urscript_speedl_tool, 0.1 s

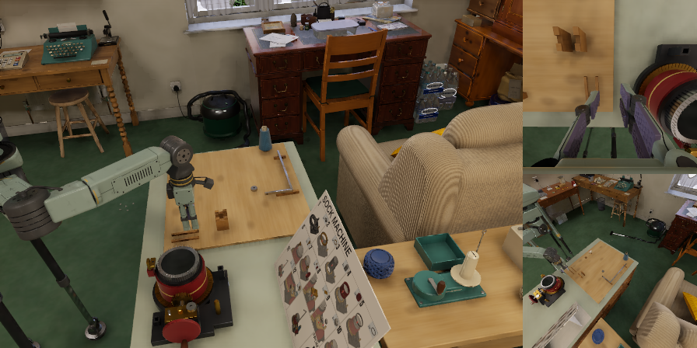R -256 813 902, 0 100 0, 15 0 -99, 34. Base. Camera 942, -3 59 81, 100 5 0

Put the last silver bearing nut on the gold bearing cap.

speedl(in_tool([0.000, 0.000, 0.000, 0.00, 0.00, 0.00]), a=5)
rq_move(183)
set_base([0.038, 0.037, 0.00])
